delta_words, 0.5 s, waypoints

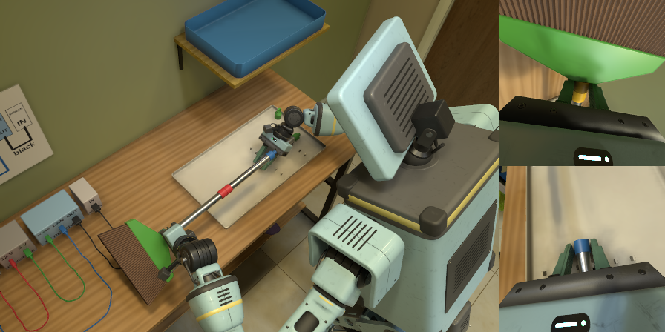R 120 1265 921, -50 71 -49, -70 0 72, 33. L -165 1116 544, -50 67 54, -47 -74 48, 26. Base. Camera 1285, 5 81 58, 100 -6 0

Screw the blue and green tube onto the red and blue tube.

R right 1 up 7 tipaway 1 tipright 1 close 33 L up 1 tipaway 0 close 26 B500500500
